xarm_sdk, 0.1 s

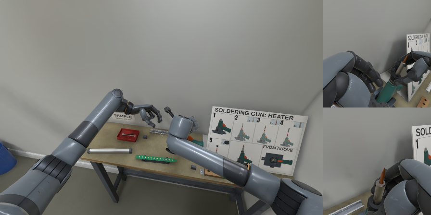R 646 0 170, 36 30 -88, 65 -76 1, 30, tips 16 23 123, 26 69 125, 6 70 124, -13 41 58. L 626 133 205, -40 -72 -57, -87 49 -1, 28, tips 17 -25 124, 25 -69 125, 6 -69 125, -13 -40 66. Base. Camera 134 16 708, 76 14 -63, 18 -98 0
right.set_servo_cartesian([645.9, 0.3, 169.7, 179.5, -27.9, 40.5])
right.set_gripper_position(267)
right.move_thumb(15.9, 22.9, 123.3)
right.move_index(25.6, 69.4, 124.8)
right.move_middle(5.6, 69.8, 124.4)
right.move_ring(-13.4, 41.0, 58.1)
left.set_servo_cartesian([625.8, 133.4, 205.3, -179.0, -55.3, -120.2])
left.set_gripper_position(244)
left.move_thumb(16.7, -24.7, 123.6)
left.move_index(25.5, -68.6, 124.7)
left.move_middle(5.6, -68.9, 124.7)
left.move_ring(-13.1, -40.1, 66.5)
base.move(0.0, 0.0, 0.0)

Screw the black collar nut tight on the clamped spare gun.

right.set_servo_cartesian([645.7, -1.0, 169.1, 180.0, -27.8, 61.3])
right.set_gripper_position(282)
right.move_thumb(15.9, 22.6, 123.4)
right.move_index(25.5, 71.1, 124.8)
right.move_middle(5.6, 69.9, 124.4)
right.move_ring(-13.4, 40.5, 60.6)
left.set_servo_cartesian([625.8, 133.2, 205.0, -179.1, -55.2, -120.2])
left.set_gripper_position(243)
left.move_thumb(16.8, -24.6, 123.6)
left.move_middle(5.6, -68.4, 124.6)
left.move_ring(-13.3, -39.8, 66.0)
